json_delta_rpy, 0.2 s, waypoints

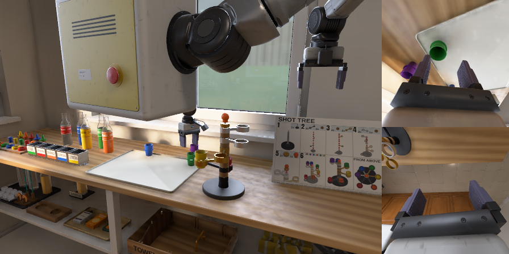R 398 -364 1238, 0 0 -100, 34 -94 0, 94. L 526 205 926, -1 0 -100, -95 32 1, 60. Base. Camera -432 -508 1294, 78 58 -23, 59 -81 0

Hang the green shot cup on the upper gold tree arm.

{"right": {"position": {"x": -0.3, "y": 0.1, "z": -0.3}, "rotation": {"roll": 0.1, "pitch": 0.0, "yaw": 0.0}}, "left": {"position": {"x": 16.7, "y": 2.8, "z": -30.0}, "rotation": {"roll": 0.2, "pitch": -0.4, "yaw": 0.0}}, "base": {"forward": 0.1, "left": -0.1, "turn_left": 0.0}}
